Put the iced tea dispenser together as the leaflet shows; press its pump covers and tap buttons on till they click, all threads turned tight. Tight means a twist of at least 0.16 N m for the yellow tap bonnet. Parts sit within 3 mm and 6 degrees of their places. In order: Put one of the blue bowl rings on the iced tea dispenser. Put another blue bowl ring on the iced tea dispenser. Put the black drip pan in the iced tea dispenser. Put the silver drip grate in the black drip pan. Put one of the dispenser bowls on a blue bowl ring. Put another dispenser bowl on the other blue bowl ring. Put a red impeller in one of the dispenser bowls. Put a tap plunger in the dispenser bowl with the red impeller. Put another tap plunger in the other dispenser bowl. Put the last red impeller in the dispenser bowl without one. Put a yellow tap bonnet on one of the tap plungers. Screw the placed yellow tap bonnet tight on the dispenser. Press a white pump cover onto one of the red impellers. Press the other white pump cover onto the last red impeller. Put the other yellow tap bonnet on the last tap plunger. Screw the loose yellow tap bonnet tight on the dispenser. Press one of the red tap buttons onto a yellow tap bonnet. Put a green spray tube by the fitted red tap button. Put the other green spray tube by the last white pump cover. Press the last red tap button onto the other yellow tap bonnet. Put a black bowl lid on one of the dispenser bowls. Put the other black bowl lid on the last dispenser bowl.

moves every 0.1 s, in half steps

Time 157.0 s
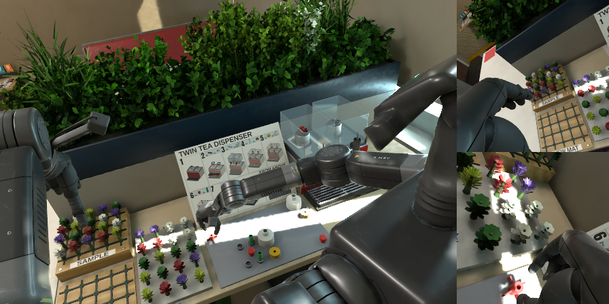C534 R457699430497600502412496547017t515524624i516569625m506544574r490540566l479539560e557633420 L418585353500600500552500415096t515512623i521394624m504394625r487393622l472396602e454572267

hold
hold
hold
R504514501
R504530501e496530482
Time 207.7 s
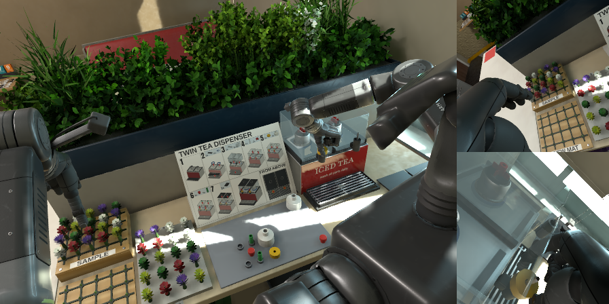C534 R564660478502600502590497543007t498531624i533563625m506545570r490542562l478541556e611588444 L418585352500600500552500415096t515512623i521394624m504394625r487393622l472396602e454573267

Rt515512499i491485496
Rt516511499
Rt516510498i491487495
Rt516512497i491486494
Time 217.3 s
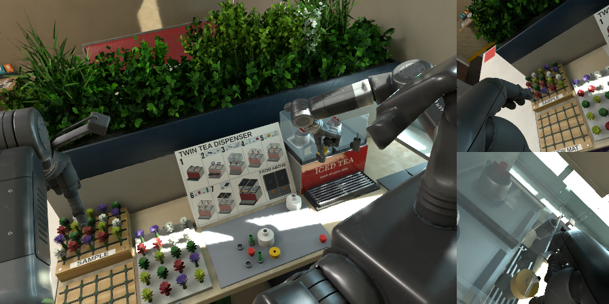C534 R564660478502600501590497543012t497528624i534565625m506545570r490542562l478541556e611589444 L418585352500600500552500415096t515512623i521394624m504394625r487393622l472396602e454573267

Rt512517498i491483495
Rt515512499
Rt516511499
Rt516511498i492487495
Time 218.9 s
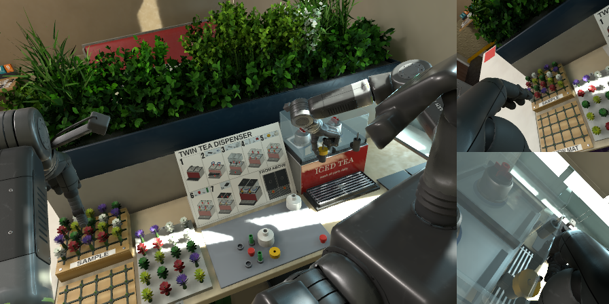C534 R564660479502600501590497543023t512520625i520572625m506545570r490542562l478541556e611589444 L418585353500600500552500415096t515512623i521394624m504394625r487393622l472396602e454573267

Rt481508500i518492500
Rt488510500i511491500
Rt500513499i501488498
Rt510517498i493484496
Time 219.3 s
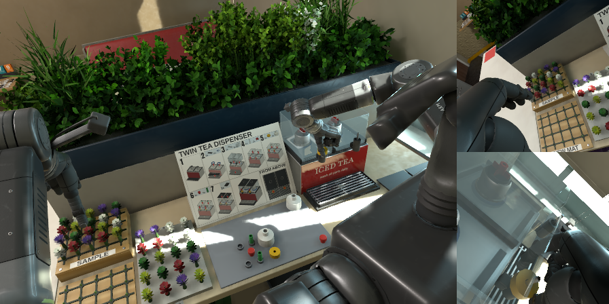C534 R564660478502600502590497543007t499531625i533562625m506545570r490542562l478541556e611589444 L418585352500600500552500415096t515512623i521394624m504394625r487393622l472396602e454573267

Rt513517497i490483494
Rt515511499i491486496
Rt516510498i492487495
Rt517511498i492487495
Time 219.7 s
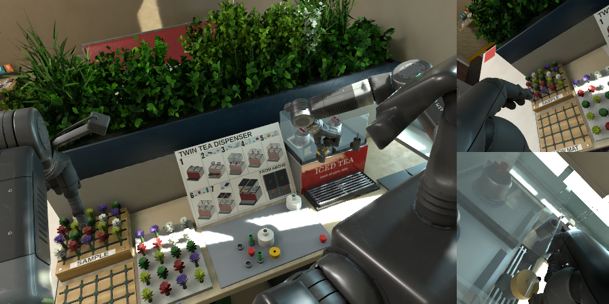C534 R564660479502600501590497543007t500531624i531562625m506545570r490542562l478541556e611589444 L418585352500600500552500415096t515512623i521394624m504394625r487393622l472396602e454573267

Rt517512497i491486494
Rt518513496i490486494
Rt519513496i491486494
Rt520514495i493486494
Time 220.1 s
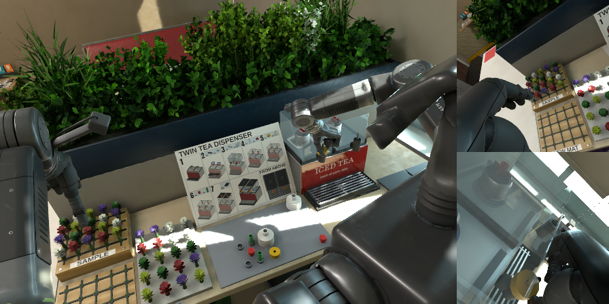C534 R565661479503600501590497543010t502529623i521564625m506545570r490542562l478541556e611589444 L418585352500600500552500415096t515512623i521394624m504394625r487393622l472396602e454573267

Ri495485495
Rt519516496
Rt515512498i499489497
Rt513501500i499500499
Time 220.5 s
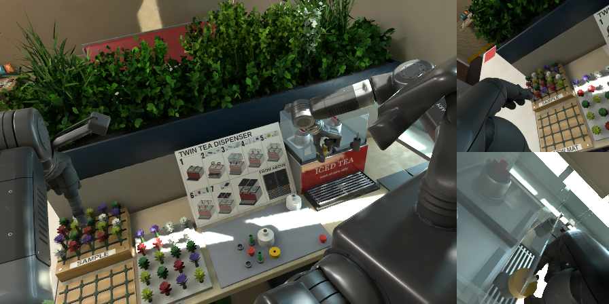C534 R565661478503600501590497543011t506528623i516564625m506545570r490542562l478541556e611589444 L418585352500600500552500415096t515512623i521394624m504394625r487393622l472396602e454573267

Rt513492501i499509500
hold
Rt509495501i499506501 L501498504
Rt502499500
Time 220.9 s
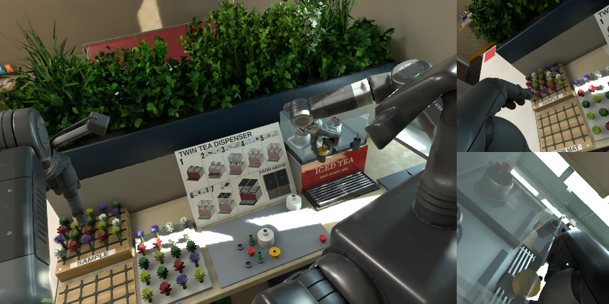C534 R564660479502600501590497543024t518520624i514573625m506545570r490542562l478541556e611589444 L418585353500600500552500415096t515512623i521394624m504394625r487393622l472396602e454573267

Rt499499500i501501500
Rt500501500i500499500
Rt498500500i500501500m500500502r500499501
Rt497500500i500501500r500500502l500500502
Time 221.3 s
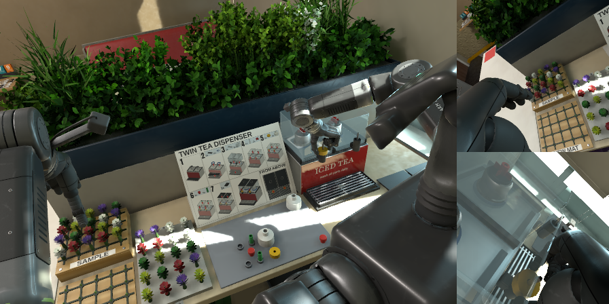C534 R564660479502600501590497543024t517520624i515574625m506545570r490542562l478541556e611589444 L418585352500600500552500415096t515512623i521394624m504394625r487393622l472396602e454573267

R502500500m500500502
Rt498504500i500495500m500499503r500499503l501498504
R500498502i500496500
Ri500496500m500499502
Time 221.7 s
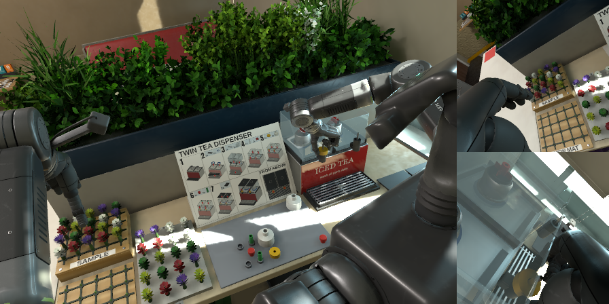C534 R564660479502600501590497543020t514522624i515571625m506544573r490541566l479539560e611589444 L418585352500600500552500415096t515512623i521394624m504394625r487393622l472396602e454573267

R501498504t500498500i500495500
Rt501502500i500496500
R502498502t502517496i502484495m500500498r500500498l500501498
Rt504532490i505473490m500500497r500500497l500500497
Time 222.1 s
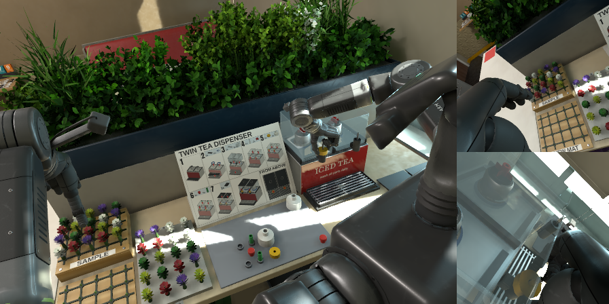C534 R564660479502600501590497543018t514523624i515568625m506543573r490541565l479539559e610589444 L418585352500600500552500415096t515512623i521394624m504394625r487393622l472396602e454573267

Rt504537486i505468486m500500497l501500497
Rm500500497r500500497l501500497
Rt504535487i502467486m500500497r500500497
Rt505534487m500500497l500500497
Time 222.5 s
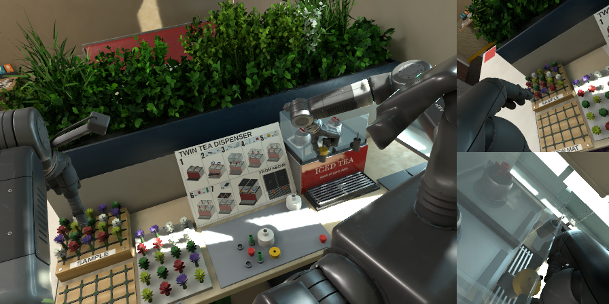C534 R564660479502600501590497543016t514525624i518568625m506544569r491540561l479539555e610589444 L418585352500600500552500415096t515512623i521394624m504394625r487393622l472396602e454573267

R500498502500506500500m500500497r500500497
R500498502500516500500
R500498502500522500500m500500497r499501497l500501498
R502498502500524500500
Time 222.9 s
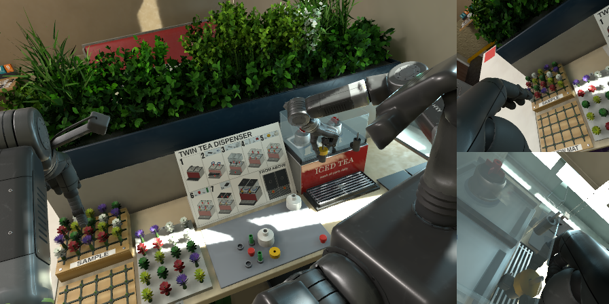C534 R564660479503600501594497533016t512525624i518568625m506544566r490541558l479540553e608590445 L418585352500600500552500415096t515512623i521394624m504394625r487393622l472396602e454573267

R502498502500524500500t509535487m500500497
R502498500500520500500
R504498499500516500500t512535487m500501498r500501499l500501499
R504498499500516500500
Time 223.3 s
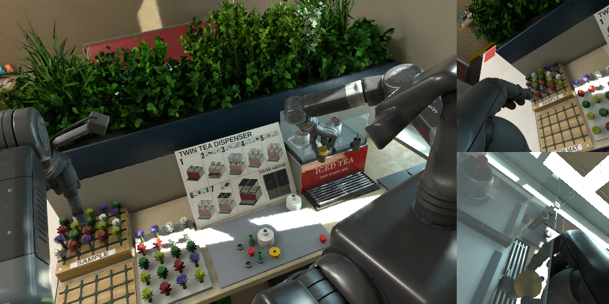C534 R563660479503600501598497521016t509525624i519567625m506544563r490542557l478541552e606591445 L418585352500600500552500415096t515512623i521394624m504394625r487393622l472396602e454573267

R504498501500514500500
R504498499500498500500t515535486m500501500r500501499l500501499
hold
hold
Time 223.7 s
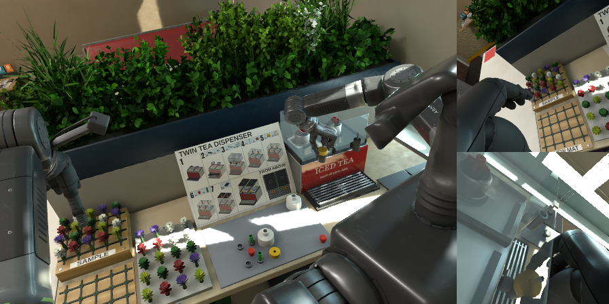C534 R564660479503600501598497521016t510524624i519567625m506545563r490542556l478542551e606591445 L418585353500600500552500415096t515512623i521394624m504394625r487393622l472396602e454572267

Rt515536486i502468486
hold
Rt514531489i502472488
Rt505514497i502488497
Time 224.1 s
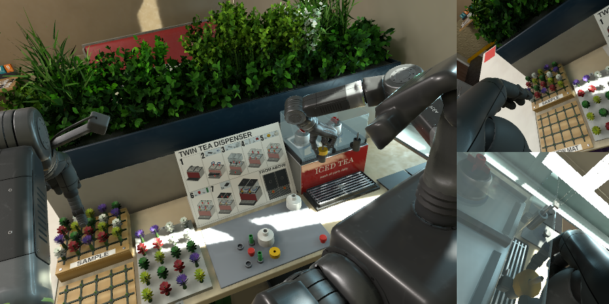C534 R564660479503600500598497521016t514524624i523567625m506545563r490543556l478542551e606591445 L418585352500600500552500415096t515512623i521394624m504394625r487393622l472396602e454572267

R502498502t498500500i500501500
Rt496499500i495501500
Rt498498500i499501500
Ri500501500
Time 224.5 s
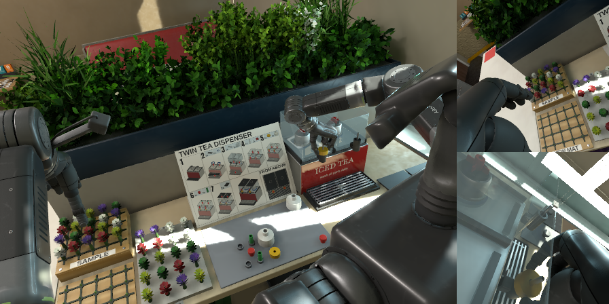C534 R564660479503600501598497520020t510522624i519570626m506545563r490543556l478542551e606591445 L418585353500600500552500415096t515512623i521394624m504394625r487393622l472396602e454572267

Rt501496499i500504500m500500501r500500501
Rt502493500i498508500m500499505r500498503l500499501
Rt504495500i497507500m500499506r500498506l501498505
Rt503498501i496503500m500500506r500499504l500498504
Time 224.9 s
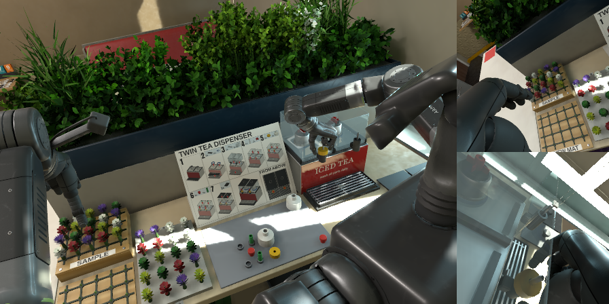C534 R564660479503600501598497520029t512517624i518577626m506544567r490541559l478541552e606591445 L418585352500600500552500415096t515512623i521394624m504394625r487393622l472396602e454573267

Ri498499500m500500506r500500503l501499506
Rt501501501m500499505r500500502
Rt501501500m500499504l501500504
Rr500500502l500500502
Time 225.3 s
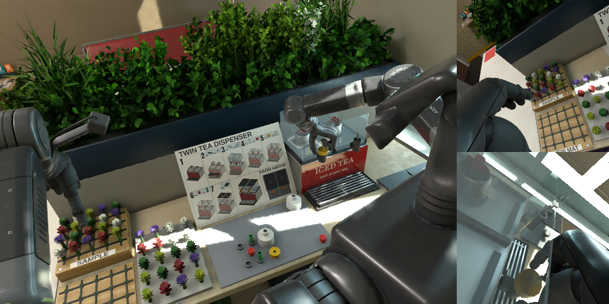C534 R564660479503600501598497520027t514517625i516576626m506544573r490541563l479539558e606591445 L418585352500600500552500415096t515512623i521394624m504394625r487393622l472396602e454573267

Rr500500502
Ri499500500r500500502
Rr500500502
hold
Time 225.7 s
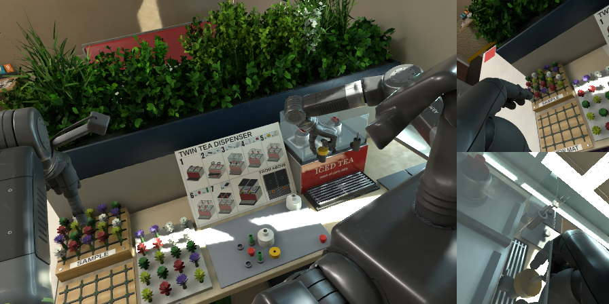C534 R564660479503600501598497520027t515518624i515576626m506543574r490541565l478539559e606591445 L418585352500600500552500415096t515512623i521394624m504394625r487393622l472396602e454573267

R504492499
R504478499
R503466495t500504500i500496500
R500464488500498500500t501507499i501492499m500500499e502466491
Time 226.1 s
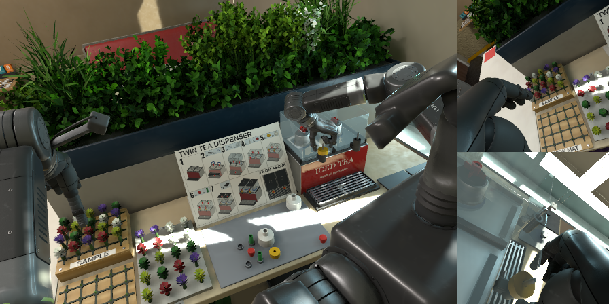C534 R564656479503600501598497520024t515519624i515574626m506543574r490541566l478539559e607590444 L418585353500600500552500415096t515512623i521394624m504394625r487393622l472396602e454573267

R495468475500492500500t500501500i500498500m499500500e500460490
R481468459500486500500t500501500i500499500e496462489
R466474442500482500500m500500501e488472490
R448486427500478500500e466464484
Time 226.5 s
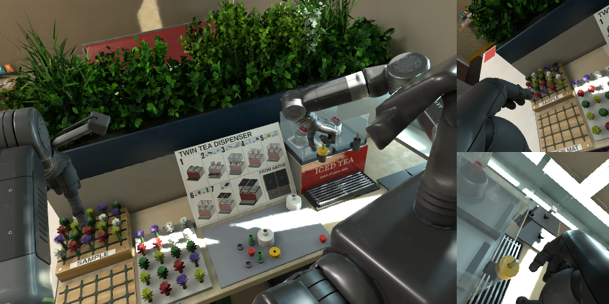C534 R558650469503600501595497530021t515521624i515572626m506543574r490541566l478539559e606583443 L418585352500600500552500415096t515512623i521394624m504394625r487393622l472396602e454573267

R437498419498474500500e449466482
R429510421498474500500e440482484
R426520425498474500500e436500486
R424530428500472500500
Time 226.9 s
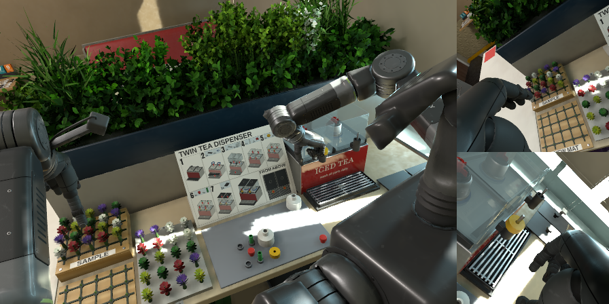C534 R544653454503600501588497547021t515521624i515572626m506543574r490541566l478539559e594579439 L418585352500600500552500415096t515512623i521394624m504394625r487393622l472396602e454572267

R425536432500472500500
R425540434498472502500
R426544437498474502500
R426550439500474502500e421528471
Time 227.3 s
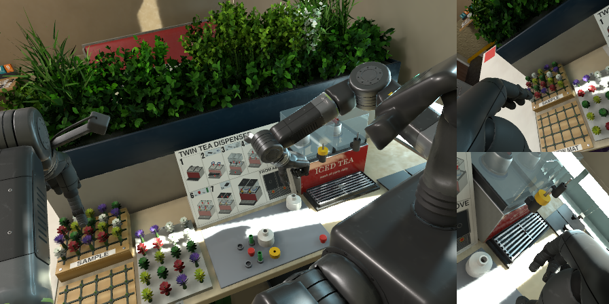C534 R528662441502600502578497563021t515521624i515572626m506543574r490541566l478539559e580583436 L418585352500600500552500415096t515512623i521394624m504394625r487393622l472396602e454572267

R427554441500472500500
R427558443500472500500e429546470
R432562446498474500500e438564474
R435568452498474502500e449584480 Le500500500
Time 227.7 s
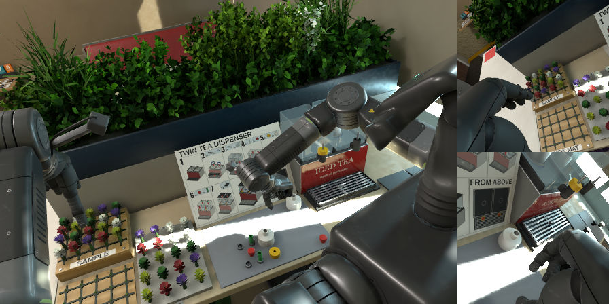C534 R513674430503600502565497576021t515521624i515572626m506543574r490541566l478539559e565592430 L418585352500600500552500415096t515512623i521394624m504394625r487393622l472396602e454572267

R445572458500474502500e462600483
R457572468500476502500e477600486
R473566479500480502500e487588488
R488550492e496568493
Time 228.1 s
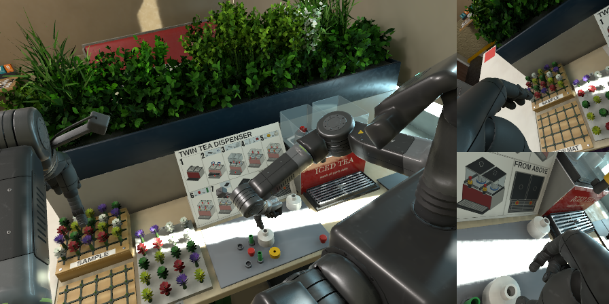C534 R505688424502600502552497585021t515521624i515572626m506543574r490541566l478539559e559611427 L418585352500600500552500415096t515512623i521394624m504394625r487393622l472396602e454572267

R497534496e501550496
R502516500
hold
hold
hold
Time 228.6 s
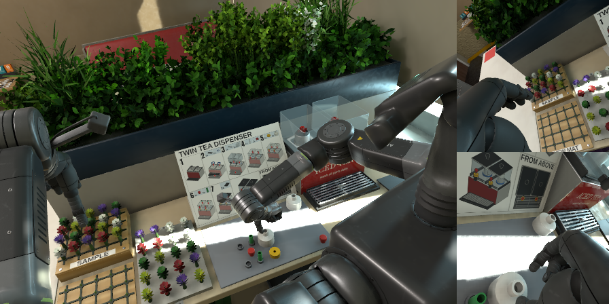C534 R505691424501600502552498585021t515521624i515572626m506543574r490541566l478539559e560618427 L418585352500600500552500415096t515512623i521394624m504394625r487393622l472396602e454572267

R502514502500498500500e502522498
R502530502e505542495
R502538500500498500500e507552493
R502532500e506546491
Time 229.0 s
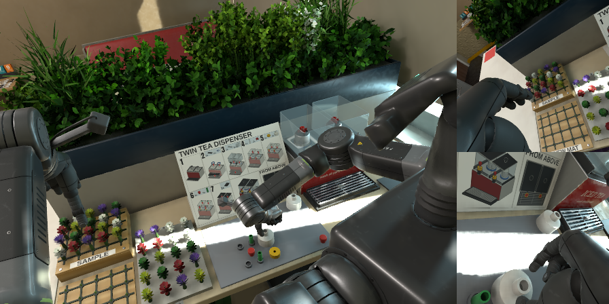C534 R505696424502600502551497586021t515521624i515572626m506543574r490541566l478539559e561624426 L418585352500600500552500415096t515512623i521394624m504394625r487393622l472396602e454572267

R502520500e503530493
hold
hold
Rt500503500i500497500
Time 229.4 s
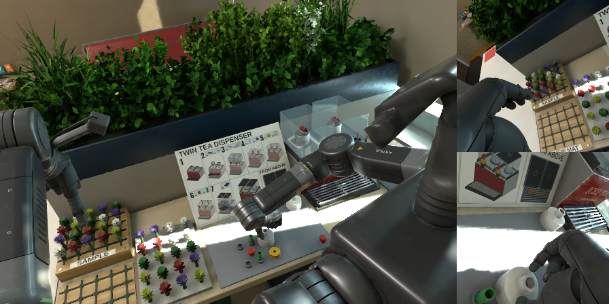C534 R505699424502600502551497586021t515521624i515572626m506543574r490541566l478539559e561628426 L418585352500600500552500415096t515512623i521394624m504394625r487393622l472396602e454572267

Rt500505500i500494500
Re502510498
Rt500504500i500494500
Rt500504500i500494500
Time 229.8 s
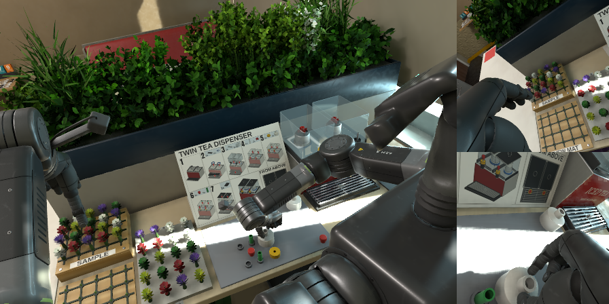C534 R505699424501600502551497586013t515526624i515566626m506543574r490541566l478539559e562629426 L418585352500600500552500415096t515512623i521394624m504394625r487393622l472396602e454572267

Rt500504500i500494500
Rt500504500i501494500
Ri500496499
Rt501510497i502489496m500500498r500500498l501500499
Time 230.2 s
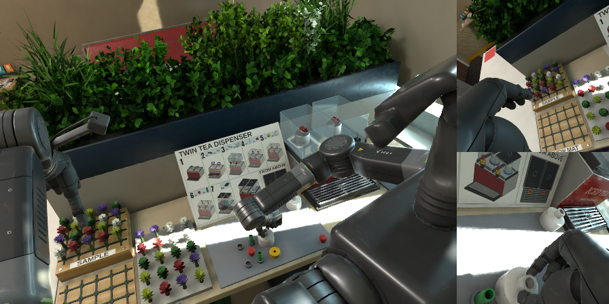C534 R505699424501600502551497586009t515529625i515562626m506543574r490541566l478539559e562629426 L418585352500600500552500415096t515512623i521394624m504394625r487393622l472396602e454572267

Rt501517495i503482493m500500497r500500497l501500497
Rt502520493i504481492m500500497
Rt502521493i503481493m500500497r500500497
Rm500500497r500500497l500500498e504512497
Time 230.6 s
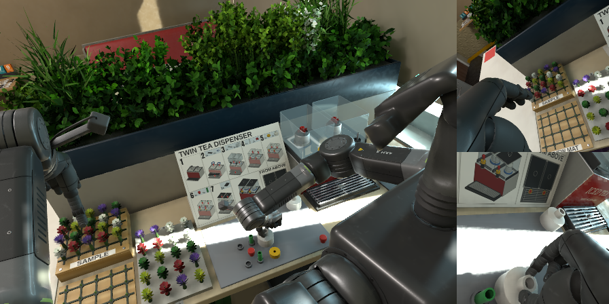C534 R505699424501600502551497586007t514530624i516560625m506544571r490540562l479539556e562629426 L418585352500600500552500415096t515512623i521394624m504394625r487393622l472396602e454572267

Rm500500497l500500498
Rm500500497r500500497l500501498
hold
Rt503519494m500500497r500501497l500501498
hold
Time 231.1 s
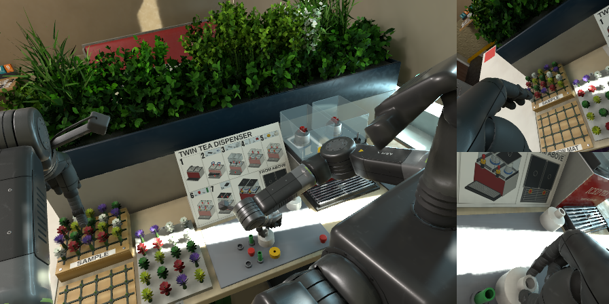C534 R505699424501600502551497586007t514530624i515561625m507544566r490541558l479541553e562631426 L418585352500600500552500415096t515512623i521394624m504394625r487393622l472396602e454572267

R502488502m500500497l500501498
R504468501500498500500m500500497r499501498l500501498e507496507
R506442507500492500500e509476516
R509418513500486500500e512434528
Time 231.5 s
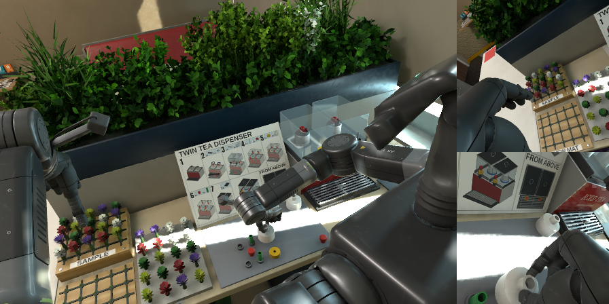C534 R505691425501600502548497588007t515530624i515561625m507544563r490542556l478542551e564629427 L418585352500600500552500415096t515512623i521394624m504394625r487393622l472396602e454572267

R515402523500482502500m500501499r500501500e518392537
R523394534500480500500e530382539
R530394545500478498500e546400538
R533396552500478498500e553404532
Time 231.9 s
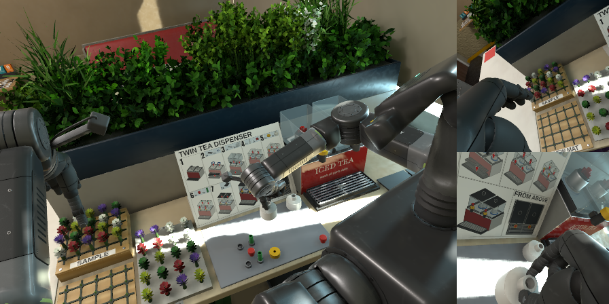C534 R509671432501600503535497594007t515530624i515561625m507545563r490543556l478542551e570608435 L418585352500600500552500415096t515512623i521394624m504394625r487393622l472396602e454572267

R536400556500478500500e562406526 Le500500500
R539404561500478500500e572414524
R540408567500478500500
R543412571500480500500
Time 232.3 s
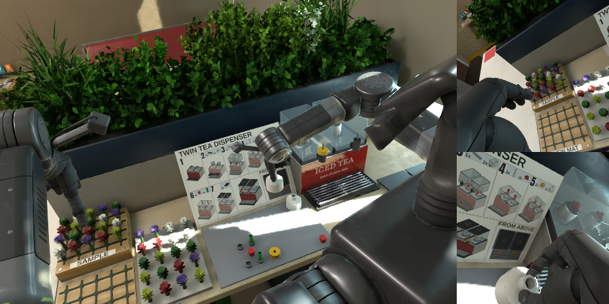C534 R516655443500600503522497598007t515530624i515561625m507545563r490543556l478542551e584592440 L418585352500600500552500415096t515512623i521394624m504394625r487393622l472396602e454572267

R544416575500480500500
R547420578500478500500
R547424582500478500500t504520494
R550428584500478500500e582474504
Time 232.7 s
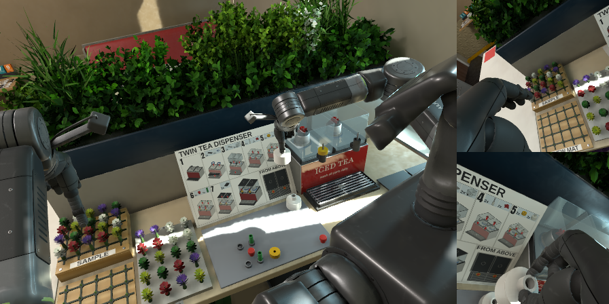C534 R526637460500600502506498600007t515530624i515561625m507545563r490543556l478542551e601585443 L418585352500600500552500415096t515512623i521394624m504394625r487393622l472396602e454572267

R550434586500478500500
R551438590500478500500
R552444594500480500500
R552450598502480500500
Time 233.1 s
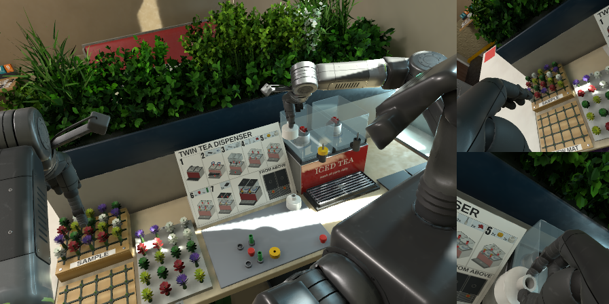C534 R535625478500600502491498600007t516530624i515561625m507545563r490543556l478542551e616583443 L418585352500600500552500415096t515512623i521394624m504394625r487393622l472396602e454572267

R553462599502478500500
R553474601500478500500
R551490602500478500500
R549508600500478500500
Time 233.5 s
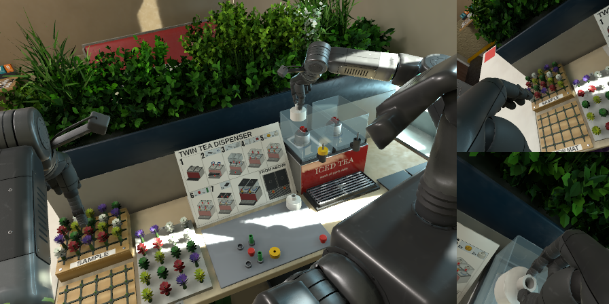C534 R544621496500600502478498598007t516530624i515561625m507545563r490543556l478542551e623586443 L418585352500600500552500415096t515512623i521394624m504394625r487393622l472396602e454572267

R541530590502480502500
R533554573502482502500
R523570554502482500500e511534504
R513578536500482500500
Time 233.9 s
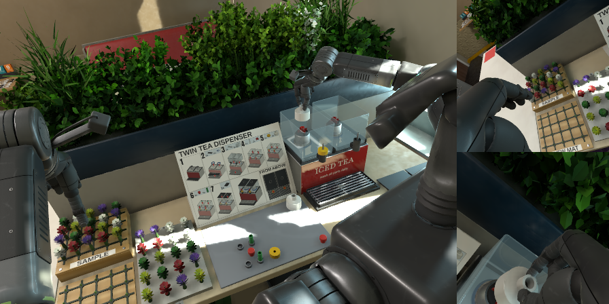C534 R551632512499600502464498593007t516530624i515561625m507545563r490543556l478542551e626592444 L418585353500600500552500415096t515512623i521394624m504394625r487393622l472396602e454572267

R508572519500486500500
R503556505
R502534502502498502500
hold
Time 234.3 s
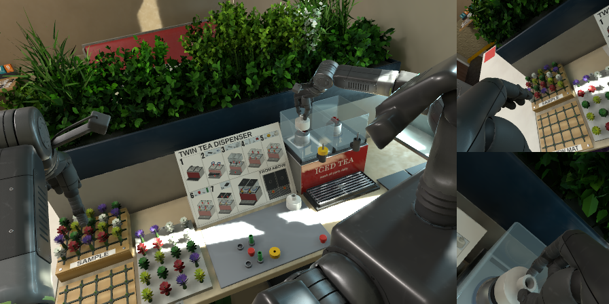C534 R552643514499600502459497591007t516530624i515561625m507545563r490543556l478542551e626598445 L418585353500600500552500415096t515512623i521394624m504394625r487393622l472396602e454572267

R502502498
Rt501520493
hold
hold
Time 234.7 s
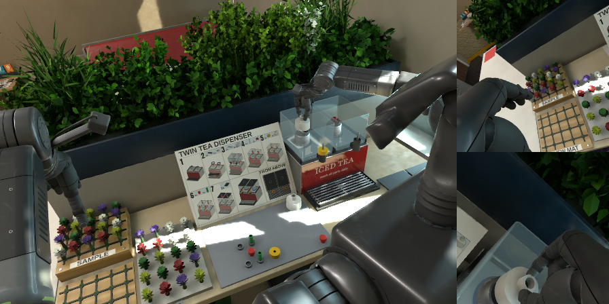C534 R552643514499600503459497591007t515530624i515561625m507545563r490543556l478542551e627598445 L418585353500600500552500415096t515512623i521394624m504394625r487393622l472396602e454572267

R502498500500498500500
R502500498
R502504498
R502508500
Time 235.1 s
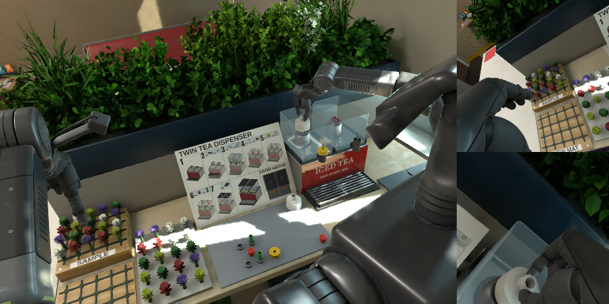C534 R552643514499600503458497591007t515530624i515561625m507545563r490543556l478542551e627598445 L418585353500600500552500415096t515512623i521394624m504394625r487393622l472396602e454572267

R502510500
R502510500
R502510500
R502510500
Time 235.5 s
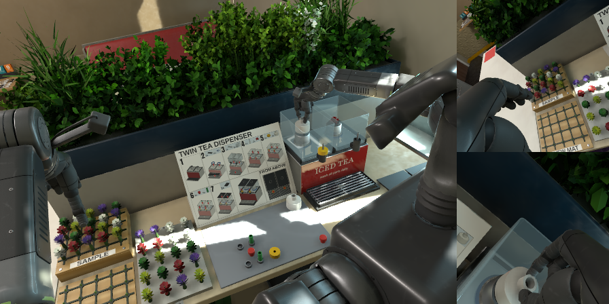C534 R552646514499600502458497591007t515530624i515561625m507545563r490543556l478542551e627600445 L418585353500600500552500415096t515512623i521394624m504394625r487393622l472396602e454572267

R502510500
R502510500
R502510500
R502510500
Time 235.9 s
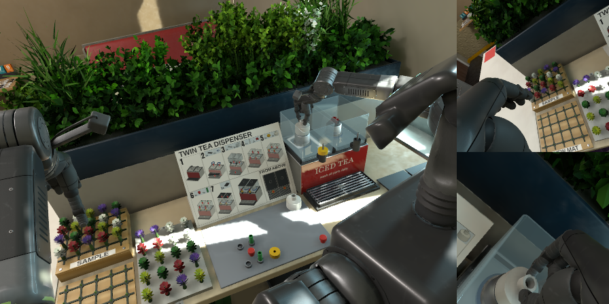C534 R552648514499600503458497591007t515530624i515561625m507545563r490543556l478542551e627601445 L418585353500600500552500415096t515512623i521394624m504394625r487393622l472396602e454572267

R502510500
R502510500
R504512499500500498500
R504516499t504519494
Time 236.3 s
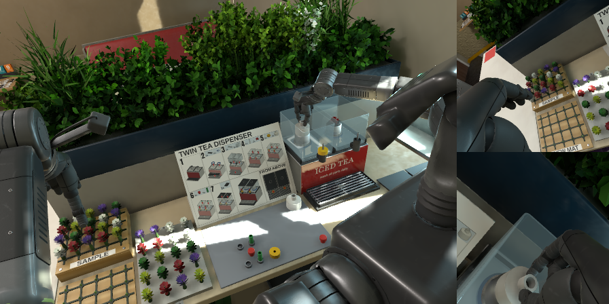C534 R552649514499600503458497591007t515531624i515561625m507545563r490543556l478542551e627601445 L418585352500600500552500415096t515512623i521394624m504394625r487393622l472396602e454572267

R502522500
R502524500
R502528500
R504530501
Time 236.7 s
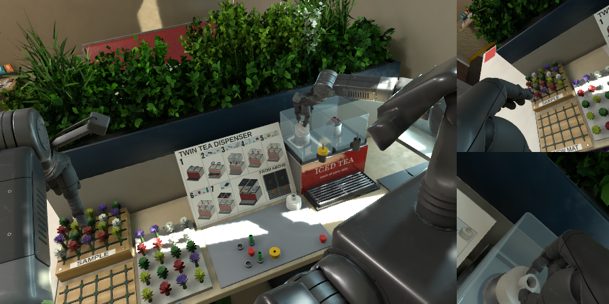C534 R551650514499600503458496591007t515531624i515561625m507545563r490543556l478542551e627602445 L418585352500600500552500415096t515512623i521394624m504394625r487393622l472396602e454572267

R504536501
R502538502t502518494i504479492
R502544502e498506500
R501504506500500500500
